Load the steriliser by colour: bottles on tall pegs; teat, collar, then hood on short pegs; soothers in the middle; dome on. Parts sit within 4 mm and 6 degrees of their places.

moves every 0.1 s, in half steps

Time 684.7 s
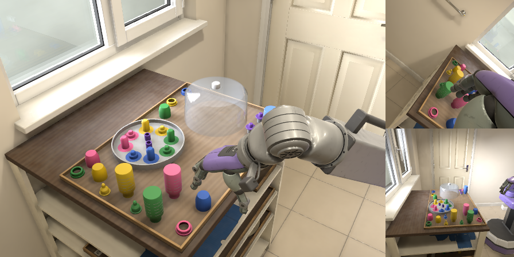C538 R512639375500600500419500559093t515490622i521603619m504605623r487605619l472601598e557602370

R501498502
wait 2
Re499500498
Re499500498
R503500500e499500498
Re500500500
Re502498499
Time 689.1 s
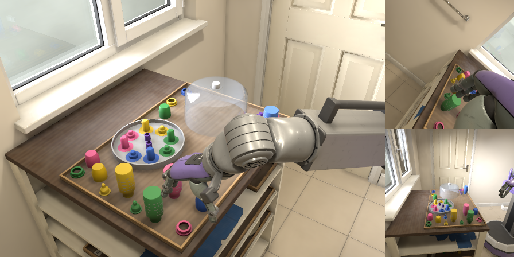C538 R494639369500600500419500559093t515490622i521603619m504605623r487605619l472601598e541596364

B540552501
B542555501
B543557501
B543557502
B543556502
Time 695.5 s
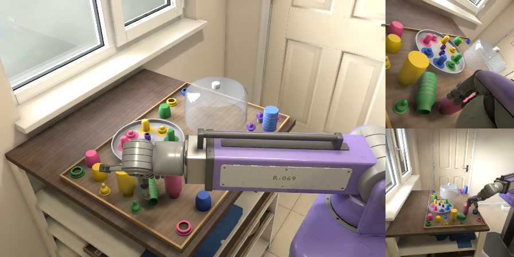C538 R469679422500600500511500599063t515509622i521587623m504586623r488587620l473588605e496629392

R466492539500508500500
R453490552500510500500
R439490566500512500500
R431492578500514500500
R430498577501516501500
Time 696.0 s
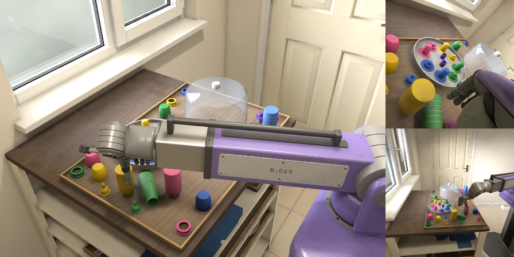C538 R456677437501600499521500598063t515509622i521587623m504586623r488587620l473588605e480628404

R439506566500514503500
R456510549500510503500
R471510536501506501500
R485506519
hold
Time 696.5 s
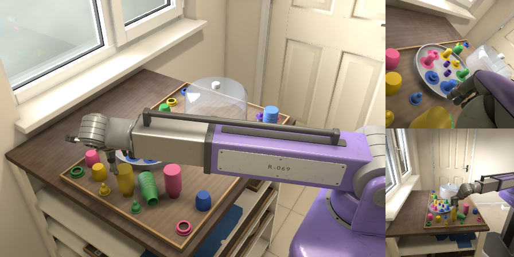C538 R446680446500600500527500596063t515509622i521587623m504586623r488587620l473588605e467630413

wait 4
R503498500
hold
hold
R503506500
R503516500
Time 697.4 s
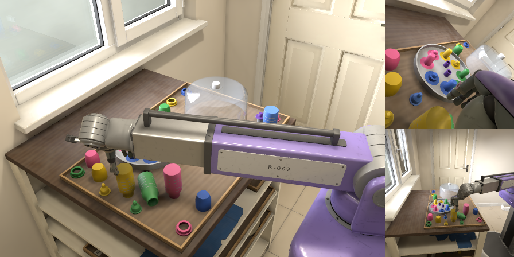C538 R447680446500600500527500596063t515509622i521587623m504586623r488587620l473588605e468630413

R501528499
R501534499
R501534499
R503528500497502500500
R503520500
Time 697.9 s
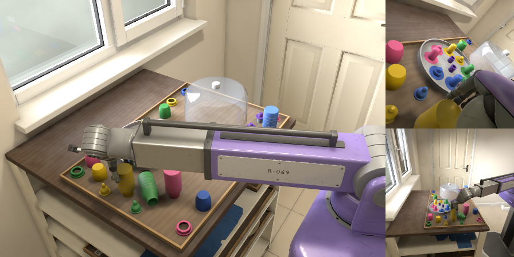C538 R446688445500600500527500596063t515509622i521587623m504586623r488587620l473588605e467637413

R503516500500500500500
R503512500
R501508501
hold
hold
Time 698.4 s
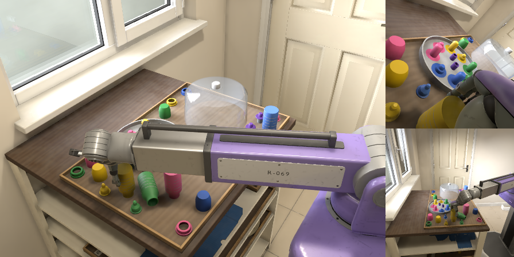C538 R446691446500600500527500596063t515509622i521587623m504586623r488587620l473588605e467639413

Rt500501500m500498500r500499500l500499500
Rt500505500i500497500m500495500r500496500l500496501
Rt500508500i500493500r500492500l500493502
Rt500504500i500491500m500495500r500496500
R503498500i500498500m500495500r500496500l500495501
Ri500498500m500495500r500496500l500498500
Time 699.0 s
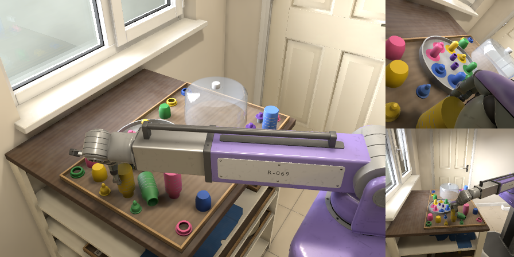C538 R446691446500600500527500596050t515514622i521579623m504580623r488581620l473581607e467639413

Rt500501500i500498500l500498500
Rt500503500i500498500
Rt500504500i500498500m500501500
Ri500501500m500499500r500497500l500497501
Rt500510499i500497500m500496500
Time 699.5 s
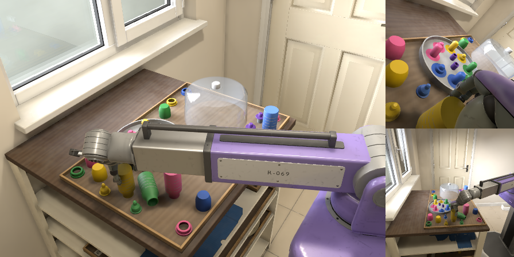C538 R446691445500600500527500596048t515516622i521579623m504578623r488576620l472578607e467639413

Rt501516497i500493500m500494499
Rt501516496i500491499
R501492501t501517496i500490499m500492498r500498500l500498500
R503484500
R503466500t501514497i500492499
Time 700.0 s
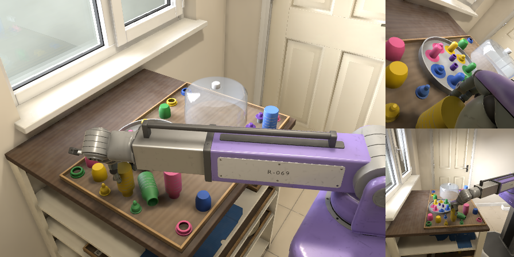C538 R446689445500600500527500596045t515518622i521578623m504577623r488573620l472575607e467638413

R504448501t501512498i500494500m500494499
R503420506t500509498i500495499m500495499
R503402517500502500500t500508499i499496500
R507414551500508500500t500506499
R510442587500514500500
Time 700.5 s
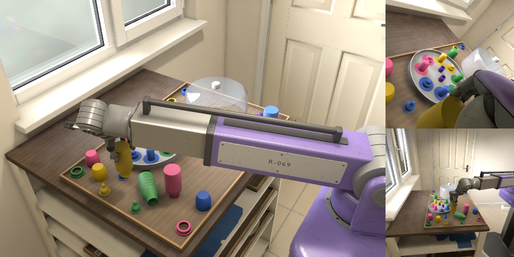C538 R447671451500600500530500595046t515517622i521578623m504577623r488573620l472574607e467623416

R512468611500516500500t500506499i500496500
R511480619500516500500i500497500m501496499
R514488619500518500500
R514490619501518501500
R514492619501518501500
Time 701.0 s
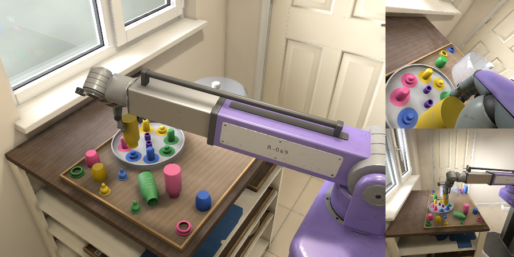C538 R450667480500600499544501590046t515516622i521578623m504577623r488573620l472575607e464619441

R513496620501516501500t500507499
R513498620501516499500
R514500619501516499500
R514504619503518500500
R514508616501518501500
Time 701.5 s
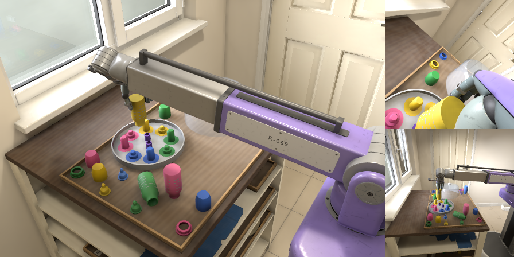C538 R452667509500600499556500583046t515516622i521578623m504577623r488573620l472575607e461619468

R511512604501516501500
R509516589500512500500
R508524555
R506530522501504501500
R503522503
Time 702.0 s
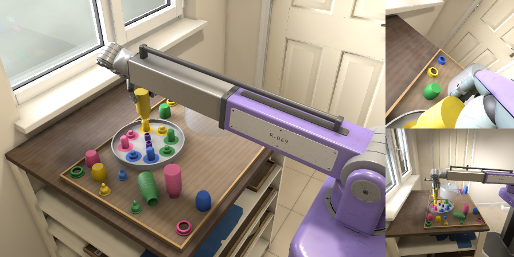C538 R454673524500600499563501578046t515516622i521578623m504577623r488573620l472575607e460623486

hold
hold
hold
R503516500
R503534500497498500500
R503544500
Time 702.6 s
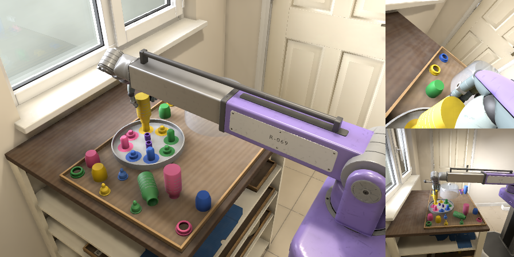C538 R454678524500600499562501578046t515516622i521578623m504577623r488573620l472575607e460627486

R503540500
R503534500
R503528500
R501520499
R501516499
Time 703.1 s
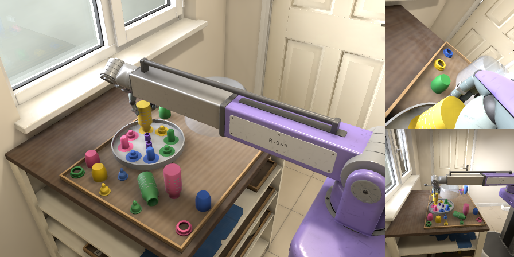C538 R454686524500600498562502578046t515516622i521578623m504577623r488573620l472575607e460635486

R501510499
R503506500t500505500m500497500
R503502500t500502500i500499500m500499500
Rt500499500i500501500m500501500
Rr500501500l500501500
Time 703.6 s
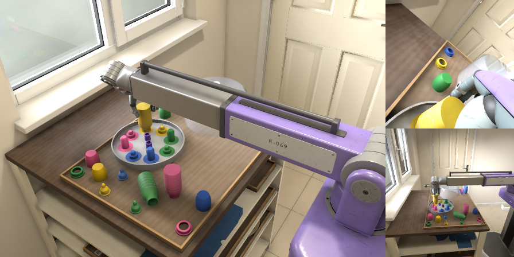C538 R454688524500600498562502578048t515515622i521579623m504578623r488573620l472575607e460636486

Rt500499500i500501500m500501500r500502500l500502500
Rt500499500i500502500m500501500l500502500
Rt500497500i500503500m500503500r500504500l500504500
Rt500494500i500506500m500507500r500508500l500507499
Rt500495500m500506500r500511500l500508498
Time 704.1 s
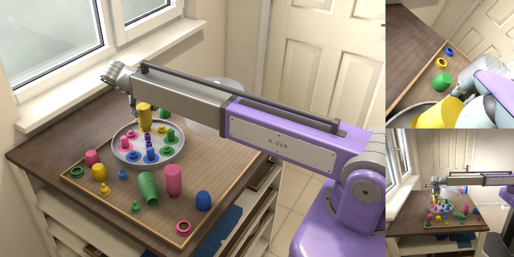C538 R454688524500600498562502578057t515511622i521584623m504583623r488579620l472581607e460636486

Rt500497500l500508498
R503496500
R503484500
R503468500
R503444500
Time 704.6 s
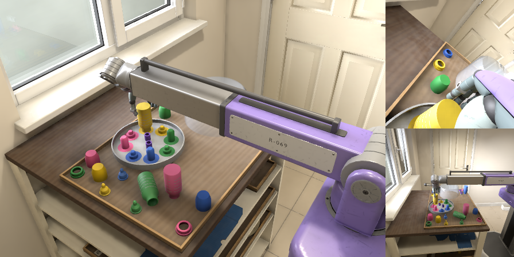C538 R454684524500600498562502578061t515509622i521586623m504585623r488586620l472587605e460634486

R508430500500502500500t500499500i500501500m500501500r500501500l500501500
R544432498500506500500
R585448495500512500500
R612464493500516500500m500501500
R622476494500516500500
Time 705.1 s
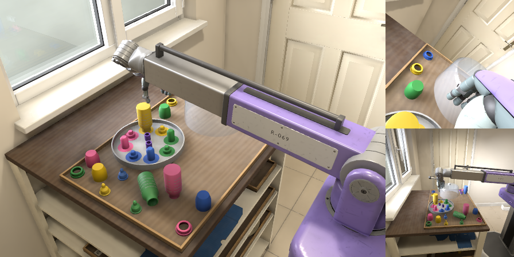C538 R469671523499600498568502573063t515508622i521587623m504586623r488587620l472588605e471622485

R619484494500516500500
R622486494500518500500
R620488493501518499500
R620492493501516499500
R622494494500516497500
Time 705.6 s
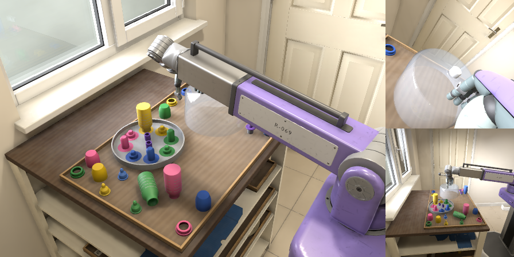C538 R498669522499600499578501563063t515508622i521587623m504587623r488587620l472588605e496620484

R622496494500518497500
R620498493500518497500
R620500493501518499500
R622502494500516500500
R619506494500516500500
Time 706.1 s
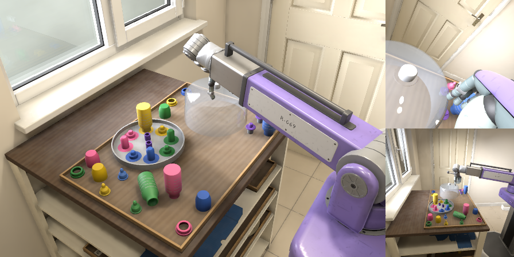C538 R528669520499600499586501551063t515508622i521587623m504587623r488587620l472588605e519621483

R619510494500518497500
R620512493500518497500
R617516493500516497500
R617522493501516499500
R605530495501516499500
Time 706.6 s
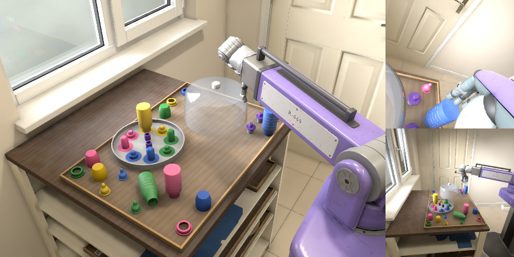C538 R556673519499600500592501539063t515508622i521587623m504587623r488587620l472588605e542624483

R589532497501514499500
R564530497500510497500
R544524498
R521514498
hold
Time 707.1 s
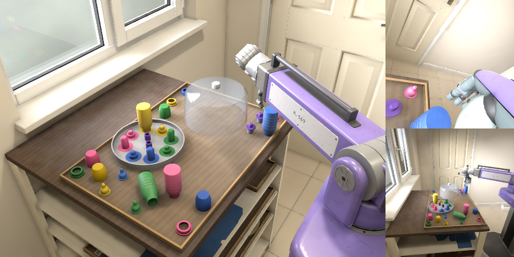C538 R568679518500600500594500533063t515508622i521587623m504587623r488587620l472588605e554630482

R501500499
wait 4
R499500499
hold
hold
hold
R500508500
